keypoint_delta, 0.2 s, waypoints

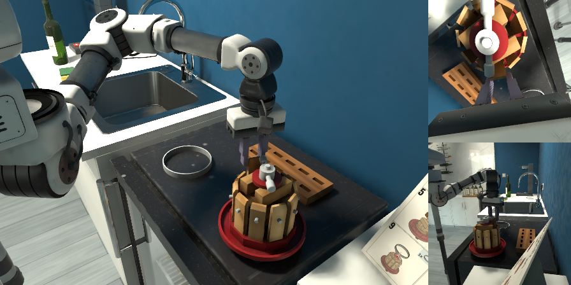R 84 409 577, 0 100 1, -96 0 -29, 29. Base. Camera 568, 0 54 84, 100 0 0

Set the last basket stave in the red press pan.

R499505500489501496510501502 B500499500
